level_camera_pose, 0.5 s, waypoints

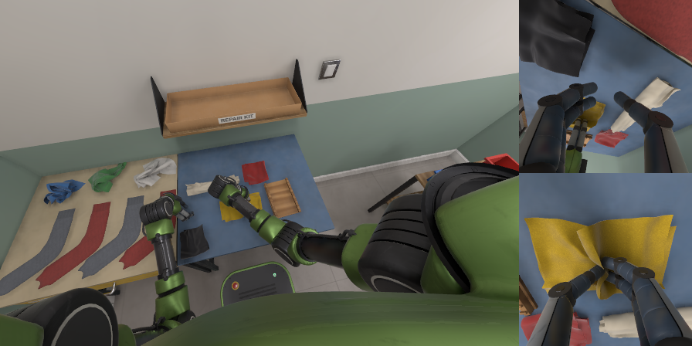R -95 881 359, -3 100 0, -96 -3 -27, 0, tips 0 -8 145, 12 2 146, -12 3 147. L -322 799 297, 21 97 13, -55 0 84, 24, tips 0 21 146, 12 -20 146, -12 -20 146. Base. Camera 1690, 0 85 53, 100 0 0
R476720340497600500404497473000t500500500i500500500m500500500 L419700324521597513445500584024t500500500i500500500m500500500 B500500500

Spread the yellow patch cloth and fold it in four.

R476716340494600501404495473000t500528483i500478487m500477487 Lt500501500
